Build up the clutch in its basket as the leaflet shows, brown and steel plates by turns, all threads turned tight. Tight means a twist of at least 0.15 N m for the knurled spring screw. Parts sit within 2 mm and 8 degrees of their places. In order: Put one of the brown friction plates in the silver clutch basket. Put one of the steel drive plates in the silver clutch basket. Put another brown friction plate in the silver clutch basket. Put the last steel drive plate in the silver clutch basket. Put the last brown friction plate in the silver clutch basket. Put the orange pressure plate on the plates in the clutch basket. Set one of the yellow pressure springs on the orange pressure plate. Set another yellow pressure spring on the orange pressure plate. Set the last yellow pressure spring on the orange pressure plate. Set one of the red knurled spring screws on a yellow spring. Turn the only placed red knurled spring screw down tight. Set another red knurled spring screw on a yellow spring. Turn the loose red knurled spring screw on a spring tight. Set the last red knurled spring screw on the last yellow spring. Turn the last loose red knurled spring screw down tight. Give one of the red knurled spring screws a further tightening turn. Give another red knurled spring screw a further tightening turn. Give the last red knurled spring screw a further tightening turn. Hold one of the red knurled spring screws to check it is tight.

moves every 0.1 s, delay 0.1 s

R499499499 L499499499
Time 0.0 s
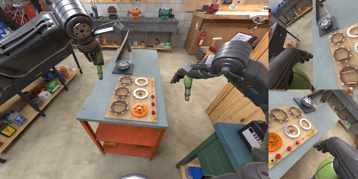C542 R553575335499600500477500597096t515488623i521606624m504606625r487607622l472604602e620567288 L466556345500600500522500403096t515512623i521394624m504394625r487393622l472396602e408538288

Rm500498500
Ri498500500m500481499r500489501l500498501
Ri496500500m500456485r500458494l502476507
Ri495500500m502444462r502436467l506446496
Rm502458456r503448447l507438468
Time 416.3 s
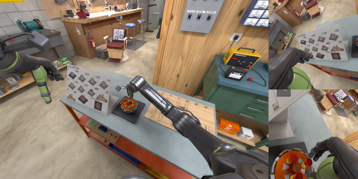C542 R496628376500600499469501595028t515525624i524568626m506568625r490540566l479539560e560604306 L433556315500600500522500403096t515512623i521394624m504394625r487393622l472396602e378539255

R501504505501483500500
R501508501500485500500
R501511499500491500500
R501513498
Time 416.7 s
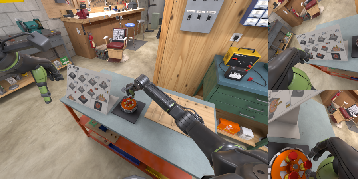C542 R496631378501600500447501585028t515525624i524568626m506568625r490540566l479539560e563602307 L433556315500600500522500403096t515512623i521394624m504394625r487393622l472396602e378539255

hold
R501502499
hold
hold
R500498500t500504500i500494500m500495500
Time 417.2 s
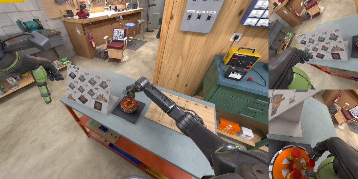C542 R496634377501600500447501585028t515525624i524568626m506568625r490540566l479539560e563603306 L433556315500600500522500403096t515512623i521394624m504394625r487393622l472396602e378539255

R500497500
Rt500504500i500494500m500495500
R501498499500501500500t500504500i500499500m500495500
R501498499500507501500t500504500m500499499
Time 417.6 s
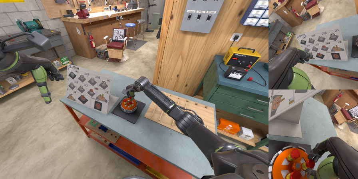C542 R496634378501600500447501585020t515529624i524564626m506564626r490540566l479539560e563603306 L433556315500600500522500403096t515512623i521394624m504394625r487393622l472396602e378539255

R501498499500515501500m500500499
R500499498500518500500t501504499i499495499m500496499
R500499498500519500500t502514495i498490497m499490497r500500498l500501498e490502500
R500499499500519500500t503524491i498485495m499485495r500500497l501500497
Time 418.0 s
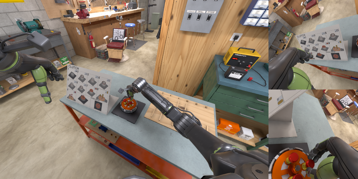C542 R496634378500600500466500594016t514532624i524563626m507563625r490540566l479539560e561604305 L433555315500600500522500403096t515512623i521394624m504394625r487393622l472396602e378539255

R501499499500518500500t504527488i497484494m499484492l501501497
R501499499500518500500t506529487m499484492r500500497l501501497
R501499498500519499500m499483492r500500497
R502499499499519499500t509528488l500500498
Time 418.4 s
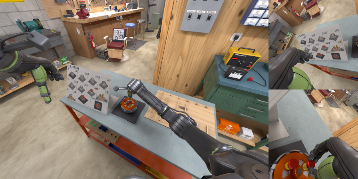C542 R495633378500600500493500600013t511534623i524560625m506563625r490540562l479540556e556605305 L433555315500600500522500403096t515512623i521394624m504394625r487393622l472396602e378539255

R502499499499519500500r500500497l500500498
R502499499500519500500
R502499498500519500500t513528488r500501497l500501498
R503499498499519500500
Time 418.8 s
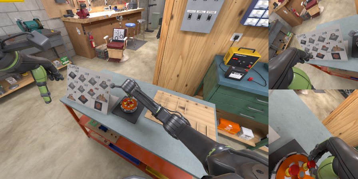C542 R495633378500600500520500598012t507534623i524559625m506563626r490540559l479540553e549605305 L433555315500600500522500403096t515512623i521394624m504394625r487393622l472396602e378539254

R503499498499518499500t516528488m499481491r500501498l500501498
R503499498499512499500
Rt518528488r499501498l500501499
hold
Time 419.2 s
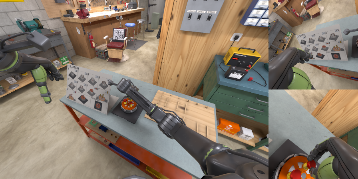C542 R495633378500600500539500592011t507535623i524559625m506564626r491541557l478541551e543604304 L433555315500600500522500403096t515512623i521394624m504394625r487393622l472396602e378539254

hold
Rt510515496i499493498m500490496
Rt499500500i500499500m500499500r501500501
Rt499498500i500502500m500502500
Rt500496500i500504500m499504500
Rt503489500i499510499m500509499r500499502l500499502
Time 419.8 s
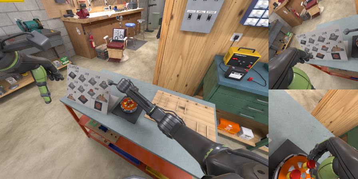C542 R495633378500600500540500592016t506533623i525561625m506566626r491542557l478542551e542603305 L433555315500600500522500403096t515512623i521394624m504394625r487393622l472396602e378539255

Rt505489501i500511500r500497503l500499503
R502500499500500500500t506492501i499510499m500504499r499499506l501498505
Rt505497501i499503501m500499500l500499503
R501493500r500500503l501498503
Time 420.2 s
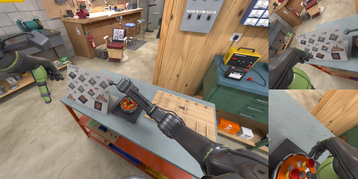C542 R496634378500600500540500592036t512522624i524573625m506573625r490540561l479540555e542604305 L433555315500600500522500403096t515512623i521394624m504394625r487393622l472396602e378539255

R500483500r500500502l500499503
R501474499t501500500i500499500r500500502e500490508
R502470498r500500502e501488509
R506469495500498500500r500500502l500500501e505491508
